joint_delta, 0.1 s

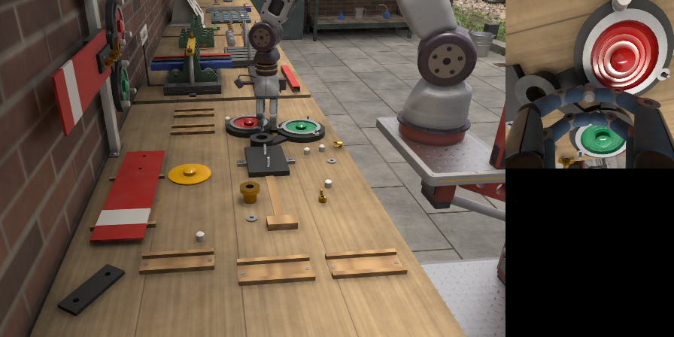R joints 24 30 125 1 26 76, 685 -174 35, -2 1 -100, -17 -98 -1, 11, tips 19 -14 130, 18 13 130, -18 6 128, -18 -6 128. Torso joints 404. Base. Camera 833 1012 522, -8 -88 -47, -100 9 -1

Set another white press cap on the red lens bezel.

R500510501500489499489t500501499i500497499m500499500r500501500 B500500500
